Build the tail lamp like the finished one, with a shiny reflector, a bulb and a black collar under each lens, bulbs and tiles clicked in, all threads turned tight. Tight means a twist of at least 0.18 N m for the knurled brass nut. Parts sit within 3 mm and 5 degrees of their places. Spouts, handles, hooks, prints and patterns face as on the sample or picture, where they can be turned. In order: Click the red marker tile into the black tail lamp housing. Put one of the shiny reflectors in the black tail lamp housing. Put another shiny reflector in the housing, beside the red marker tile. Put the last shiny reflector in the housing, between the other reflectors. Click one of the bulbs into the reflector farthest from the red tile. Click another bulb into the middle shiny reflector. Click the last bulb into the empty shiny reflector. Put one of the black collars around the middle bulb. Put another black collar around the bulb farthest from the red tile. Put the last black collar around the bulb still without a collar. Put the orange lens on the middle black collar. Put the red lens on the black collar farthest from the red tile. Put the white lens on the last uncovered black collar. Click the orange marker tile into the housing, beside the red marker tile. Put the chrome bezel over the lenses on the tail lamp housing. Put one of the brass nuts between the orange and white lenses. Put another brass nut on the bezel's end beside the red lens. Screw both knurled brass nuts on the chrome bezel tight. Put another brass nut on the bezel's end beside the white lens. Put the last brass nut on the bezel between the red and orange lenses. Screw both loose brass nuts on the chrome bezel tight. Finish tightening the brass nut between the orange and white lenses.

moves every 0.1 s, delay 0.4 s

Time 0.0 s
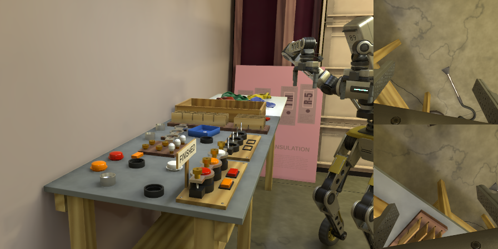C513 R653548685500600500556500417110e653505757 L679553602500600500556500417110e750510594

hold
R500498500 L500498500
R500492500e500492500 L500492500e500492500
R500484500e500483500 L500484500e500483500
R500478500e500478500 L500477500e500478500
R500474500e501477499 L500474500e499477501
R500474500e501478499 L500474500e499478501
R500477500e500479500 L500478500e500479500
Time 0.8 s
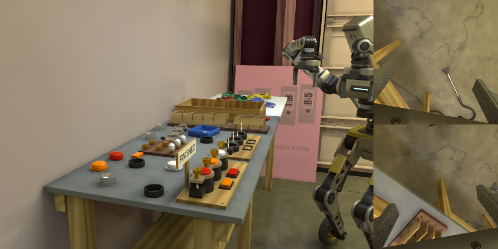C513 R653544685500600500556500417110e654502757 L679549602500600500556500417110e750507595

R500479500e500479500 L500479500e500479500
R500481500e500479500 L500481500e500479500
R500480500e500480500 L500479500e500479500
R500480500e500480500 L500480500e500480500
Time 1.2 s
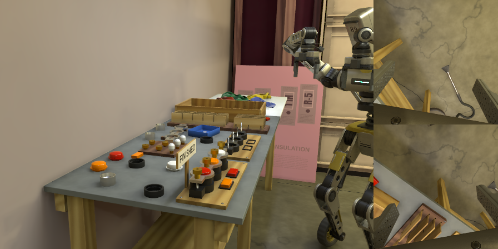C513 R653534685500600500556500417110e654492756 L679539602500600500556500417110e750497595

R500481500e500480500 L500481500e500480500
R500485500e499481501 L500485500e501481499
R500492500e498487501 L500492500e501487498
R500498500
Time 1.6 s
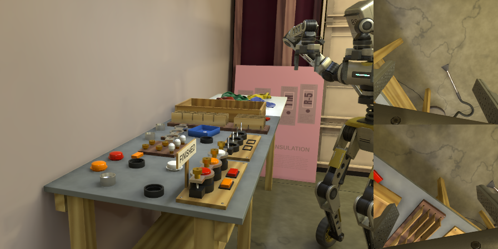C513 R653525685500600500556500417110e654483756 L679530602500600500556500417110e750488595

hold
L500499500
hold
R500499500500500500460 L500499500
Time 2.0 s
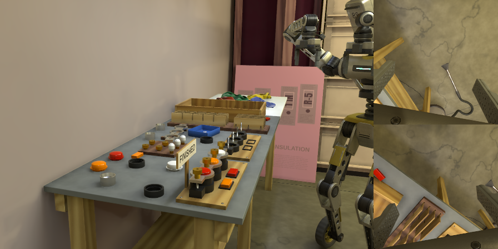C513 R653521685500600500556500417110e653478757 L679526602500600500556500417110e750483594

R499503502500502500460
R497508505500504500460
R493517512499508501486
R488526519499513502500
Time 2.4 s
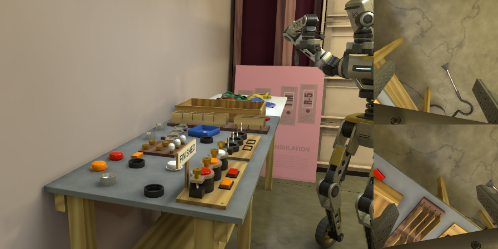C513 R653521685500600500556500417092e653478757 L679526602500600500556500417110e750483594

R485533524499517502500
R484536526499519502500e498517528
R484537527499520502500e500517528
R484537527500520502500e500520527
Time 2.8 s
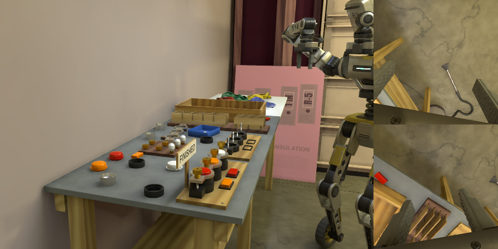C513 R650528690499600499546500411063e652481762 L679526602500600500556500417110e750483594

R484538527500520502500e500522525
R483539528500520502500e498529525
R483538528500519502500e498534524
R484538528500519503500e500536523
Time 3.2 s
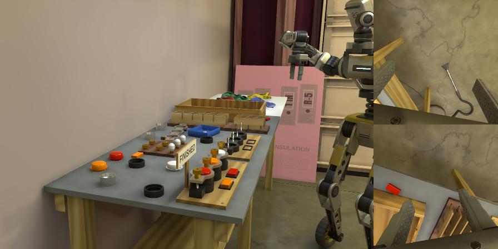C513 R642546703495600499514500401063e651489774 L679526602500600500556500417110e750483594

R484538527500520503500e503533521
R484537527501520503500e505531521
R483538528501520502500
R483538528501520502500
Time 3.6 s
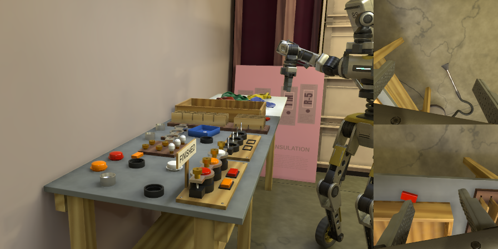C513 R635563715492600501485500401063e651503784 L679526602500600500556500417110e750483594

R484536527501519502500
R486533525501517502500
R489526519501513502500
R493517513501509501500
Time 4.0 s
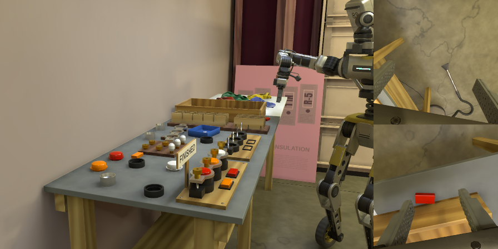C513 R629577725490599504460500408063e654515792 L679526602500600500556500417110e750483594

R497508506e502506504
hold
hold
hold
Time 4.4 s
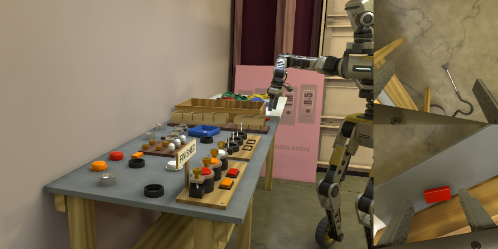C513 R624588734489599508443500418063e656519795 L679526602500600500556500417110e750483594

R500500500
hold
R499501500
R498503500
R497504501
R497505501
R498505501
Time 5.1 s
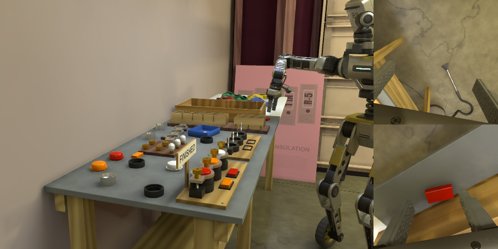C513 R624589734489599508442500419063e656520796 L679526602500600500556500417110e750483594

R498504501
R497504501
R497505501
R498505501500499500500
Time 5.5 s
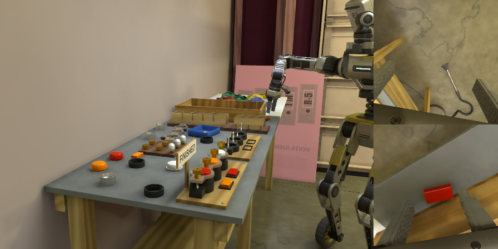C513 R623591735489599508442500419063e656521795 L679526602500600500556500417110e750483594

R498505501
R497505501
R497505501
R498505501
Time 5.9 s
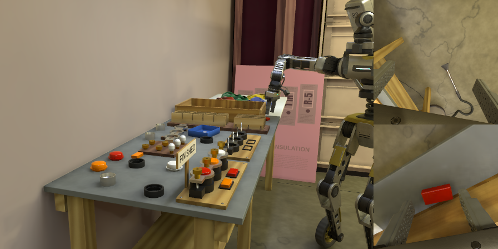C513 R622593735489599508442500419063e655521795 L679526602500600500556500417110e750483594

R499505501
R499505501
R499505500
R499505500
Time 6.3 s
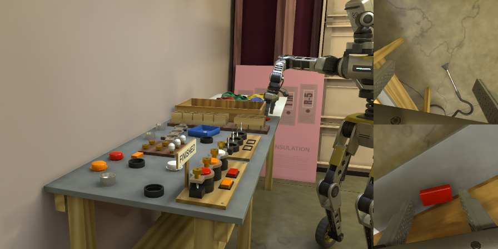C513 R621595736489599508443500418063e655521795 L679526602500600500556500417110e750483594

R499505500
R499505500
R500505500
R500506500
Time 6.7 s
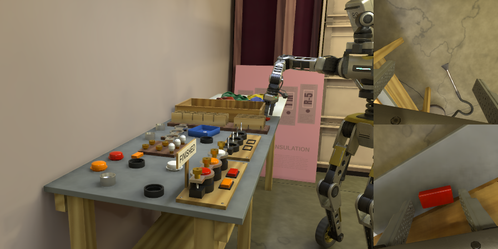C513 R620597736489599508443500418063e655521794 L679526602500600500556500417110e750483594

R500506500
R499505501
R499505501
R500505500
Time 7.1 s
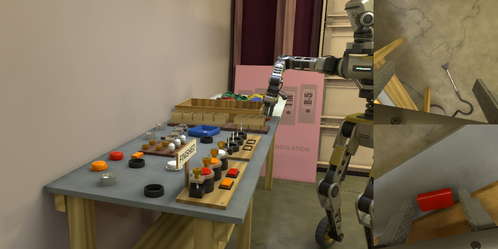C513 R620600736489599508443500418063e654522794 L679526602500600500556500417110e750483594

R501504500
R500504500
R500504500
R500504500
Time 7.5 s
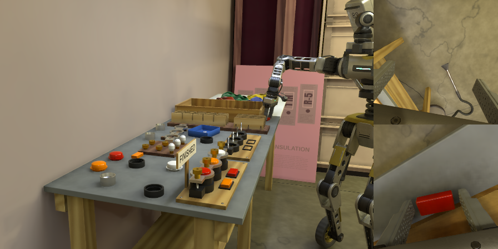C513 R620602736489599508443500418063e654522793 L679526602500600500556500417110e750483594

R500500500
hold
hold
hold
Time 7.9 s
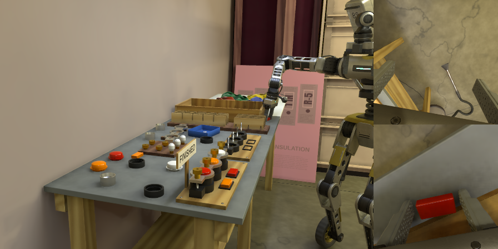C513 R620603736489599508443500418063e654522793 L679526602500600500556500417110e750483594

hold
hold
hold
R500499500500499501500
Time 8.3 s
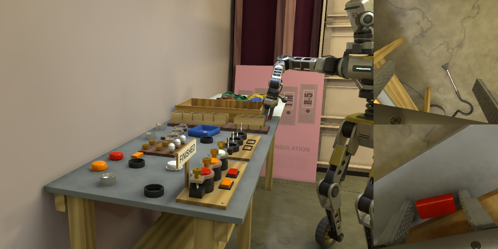C513 R620603736489599508443500418063e654522793 L679526602500600500556500417110e750483594

R499497500
R499496500
hold
Re501504503
R500500500500500500476
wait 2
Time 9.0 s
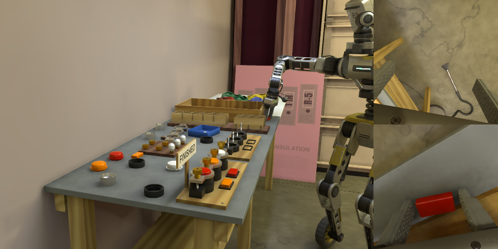C513 R620602736488599508443500418063e654522793 L679526602500600500556500417110e750483594

hold
hold
hold
R503494499
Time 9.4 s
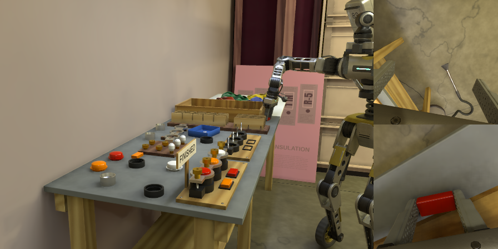C513 R620602736488599508443500418049e654523794 L679526602500600500556500417110e750483595

R507488498
R509480496
R511473493
R513464488
R515459484500501499500
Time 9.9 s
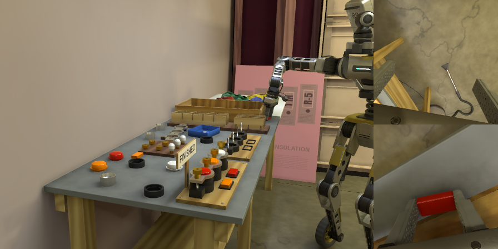C513 R621599736488599508443500418049e655523794 L679526602500600500556500417110e750483595

R513463483500505499500
R511473485500509499500
R508483488499514499500
R505488491499517499500
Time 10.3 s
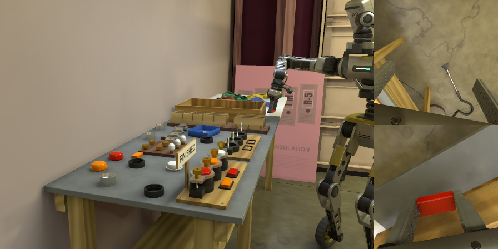C513 R627583730488599508442500418049e655521795 L679526602500600500556500417110e750483595

R504491493499519499500
R505491493498519499500e497492495
R505491493498519499500
R505490492499519499500
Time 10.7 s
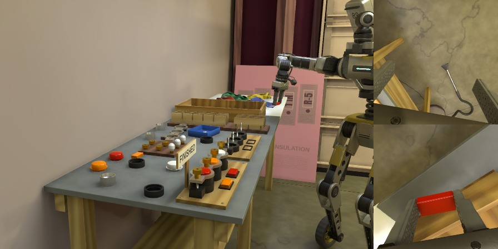C513 R630576726491599509428500430049e652518791 L679526602500600500556500417110e750483595

R505491491499519499500
R504491491499519499500
R505490491499519500500
R505490491498519500500
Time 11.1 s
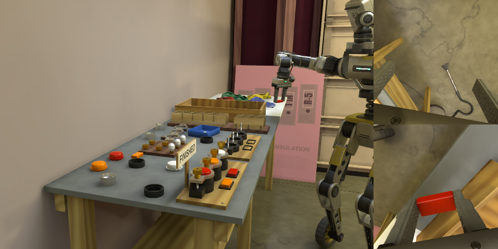C513 R632572723495599509412500453049e651515788 L679526602500600500556500417110e750483595

R505491490498519500500
R505491490499519499500
R505490490499519499500
R505490491498519500500
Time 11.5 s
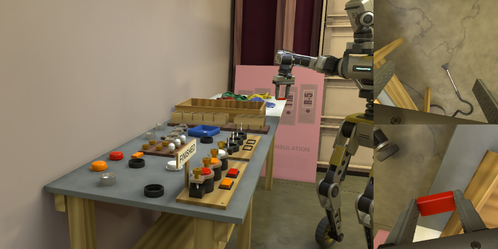C513 R635567718498600508401499483049e649513785 L679526602500600500556500417110e750483595

R505490491498519500500
R505490490499519500500e498491494
R505490490499519500500e498491493
R505490490499519501500e499491495
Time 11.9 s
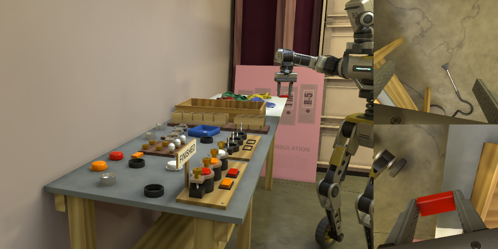C513 R636564715500600506400500508049e648511782 L679526602500600500556500417110e750483595

R505490490498519501500
R505491490498519500500
R505491490499519500500
R504490491499519501500
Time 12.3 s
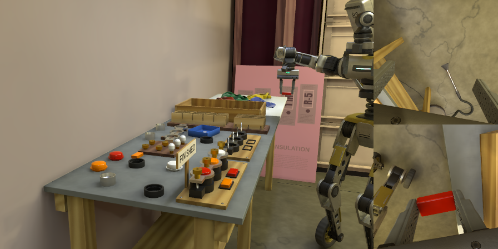C513 R639559710501600504408499539049e647507780 L679526602500600500556500417110e750483594

R504490491499519501500
R505490491499519501500
R504491491499518501500
R504492492499516500500
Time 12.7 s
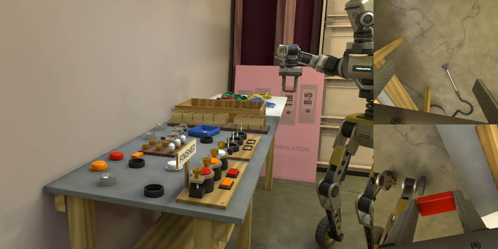C513 R641555706501600502420500560049e646505777 L679526602500600500556500417110e750483595

R503494494499511500500
R501496496500507500500
hold
R500500500500501500500
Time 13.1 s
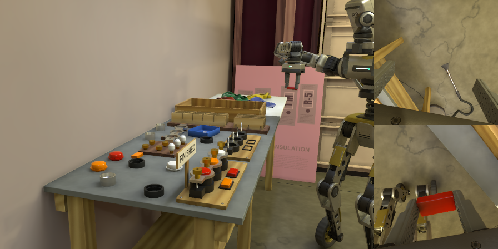C513 R642551702500600500439500579049e646502774 L679526602500600500556500417110e750483595

hold
R500500500
hold
B504500504
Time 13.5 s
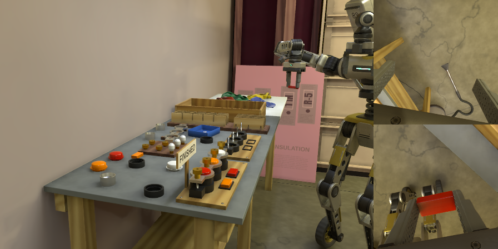C513 R643550701500600500444500583049e645501773 L679526602500600500556500417110e750483595

B512500510
B521500518
B529501526
B537501534
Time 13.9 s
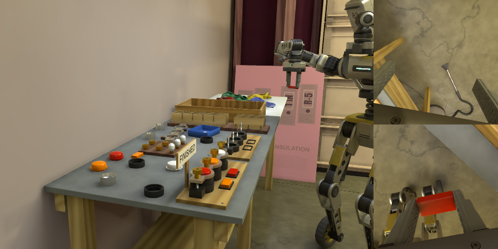C513 R643550701500600500444500583049e645501773 L679526602500600500556500417110e750483594

R500500499 L501500499 B544502540
B551502545
B557503550
R500500499 B562503555
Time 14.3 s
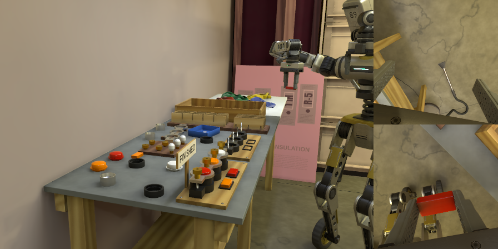C513 R632550683500600500437500577049e631501758 L678526588500600500563500423110e749483588

B565503559
B568504562
B571504564
R501500499 L501501499 B572504565
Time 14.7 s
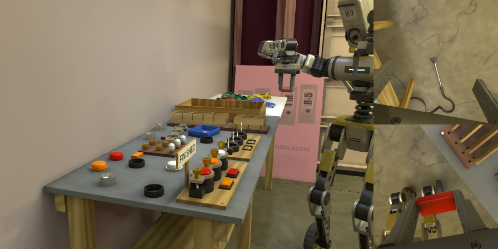C513 R617550649500600500426500567049e606501725 L677526562500600500574500433110e748483574

B572504564
B570505563
B568504562
B565504559
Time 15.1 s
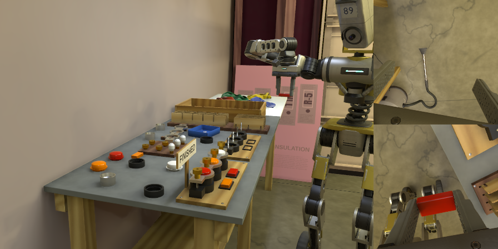C513 R608550611500600500416500553049e581501678 L681526535500600500584500446110e749483556

L500499500 B562503555
B557503551
B551502546
B544502540
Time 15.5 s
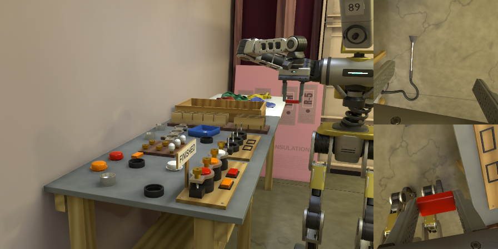C513 R605550563500600500406500535049e567501628 L693526503500600500594500465110e754483540

B536501533
B528501526
B521500519
L499500501 B513500511
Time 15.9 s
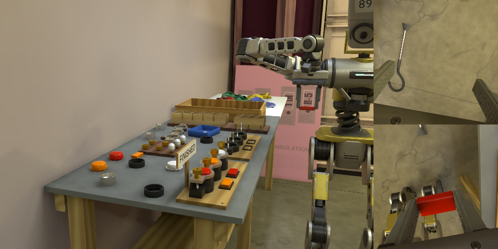C513 R609550532500600500403500523049e562501590 L703526484500600500597500477110e759483528

R499500501
L499499501
hold
hold
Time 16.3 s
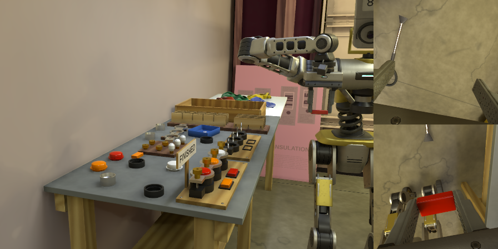C513 R611550520500600500402500518049e561501573 L707526477500600500598500482110e762483523

hold
B500500499
B501500496
B504500490
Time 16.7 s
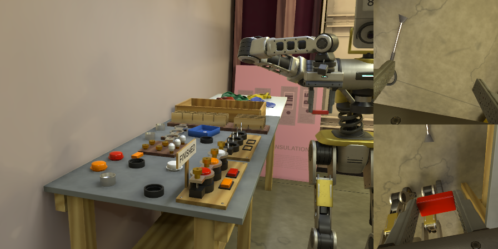C513 R611550521500600500402500518049e561501573 L707526478500600500598500482110e762483523

B506500483
B508500477
L499500500 B511500470
R499500501 B513499464
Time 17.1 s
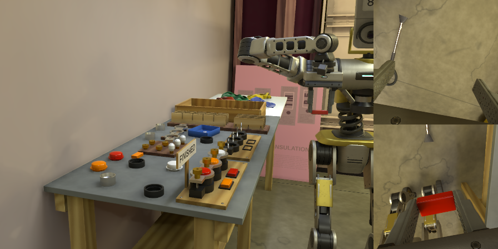C513 R609550522500600500402500520049e561501574 L705526476500600500598500480110e761483521

B515499458
L499500500 B516499453
B518500447
B520499442
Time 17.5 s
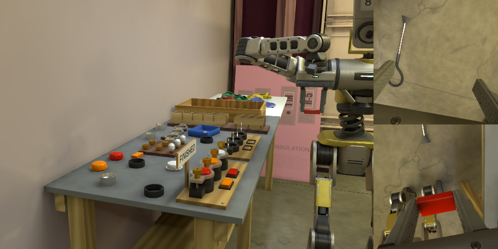C513 R600550524500600500404500529049e558502581 L691526470500600500596500471110e753483511

L499500500 B522499437
B524498433
B525498429
B526498426
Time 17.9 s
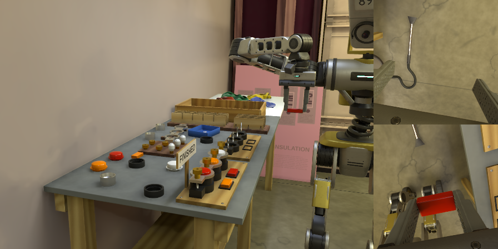C513 R587550531500600500410500544049e554502593 L668526463500600500590500456110e736483494

B527498423
R500500501 B528498420
B528498417
B529498415
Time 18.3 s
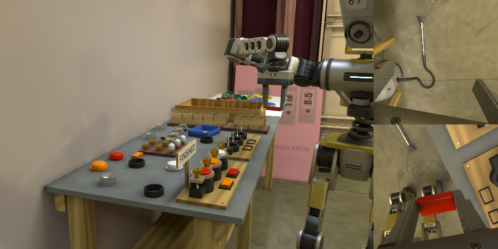C513 R573550541500600500420500560049e552502610 L640526459500600500580500440110e709483475

B530498414
L499500500 B530498414
B530497414
B530497414
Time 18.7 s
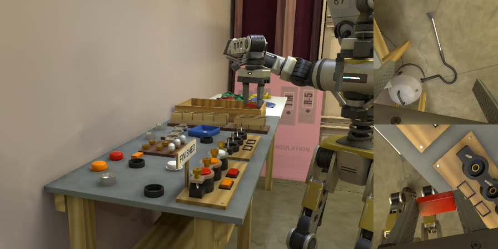C513 R558550559500600500437500578049e554502631 L603526463500600500563500422110e674483462

B530498414
B529498416
B528498418
B528498420
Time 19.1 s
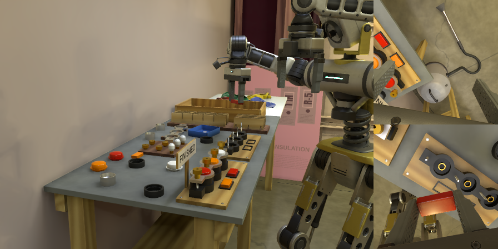C513 R547550580500600500459500591049e562502650 L566526476500600500541500409110e634483457

B527498422
B526498425
L501500500 B525498429
B523499434
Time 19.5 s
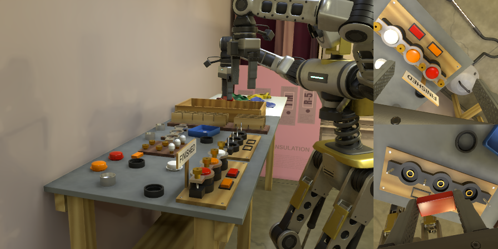C513 R542550605500600500485500599049e574502667 L532526500500600500515500401110e596483461

B521499438
B520499442
B519499447
R499500500 B517499453
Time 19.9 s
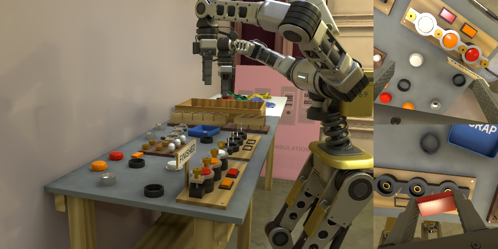C513 R542550622500600500504500600049e587502679 L513526521500600500496500400110e566483473

L500500499 B514499459
B512500465
B510500471
R500500499 L500500499 B508500477
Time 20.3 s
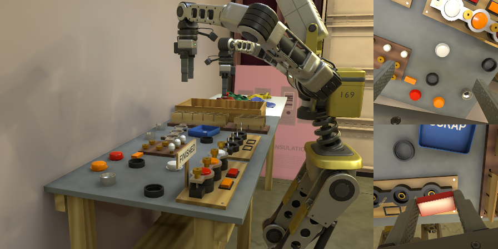C513 R545550637500600500520500598049e599502685 L500526541500600500480500402110e544483486

L500500499 B506500483
R500500499 B503500490
L500500499
hold
